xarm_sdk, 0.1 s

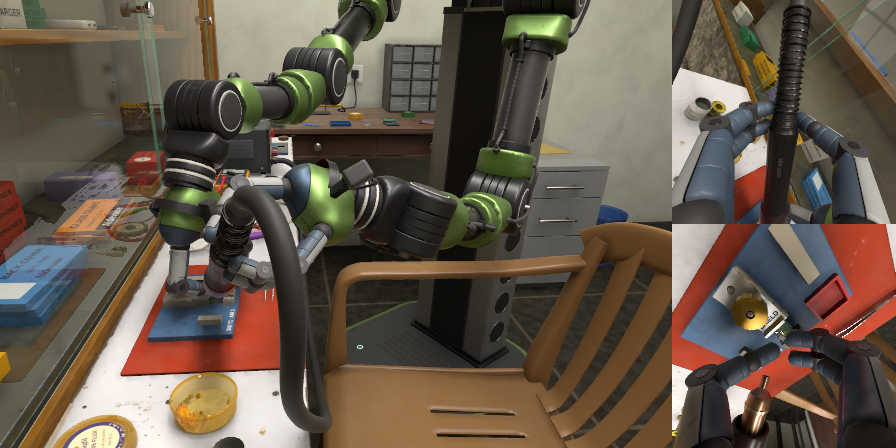R 685 192 30, -20 10 -97, -92 -35 15, 6, tips 0 -12 129, 12 11 131, -12 11 131. L 738 355 169, 98 17 -13, 21 -66 72, 20, tips 0 19 145, 12 -17 145, -12 -19 145. Base. Camera 891 711 348, -56 -74 -38, -80 60 2
right.set_servo_cartesian([684.9, 191.6, 29.8, 171.0, 9.7, -70.5])
right.set_gripper_position(42)
right.move_thumb(0.0, -12.4, 129.5)
right.move_index(11.5, 10.8, 131.0)
right.move_middle(-11.5, 11.1, 130.8)
left.set_servo_cartesian([737.9, 354.8, 168.9, 100.5, -43.0, 92.8])
left.set_gripper_position(137)
left.move_thumb(0.0, 19.4, 144.8)
left.move_index(11.5, -17.0, 145.4)
left.move_middle(-11.5, -18.9, 144.9)
base.move(0.0, 0.0, 0.0)

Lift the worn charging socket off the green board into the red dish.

right.set_servo_cartesian([685.6, 192.6, 21.8, 171.2, 9.8, -70.5])
right.set_gripper_position(44)
right.move_thumb(0.0, -12.1, 129.5)
right.move_index(11.5, 10.6, 131.1)
right.move_middle(-11.5, 11.3, 131.0)
left.set_servo_cartesian([738.0, 354.6, 169.5, 100.3, -43.2, 92.8])
left.set_gripper_position(38)
left.move_thumb(0.0, -8.7, 131.7)
left.move_index(11.5, 3.1, 137.2)
left.move_middle(-11.5, 8.9, 131.1)
base.move(-0.1, 0.0, 0.0)
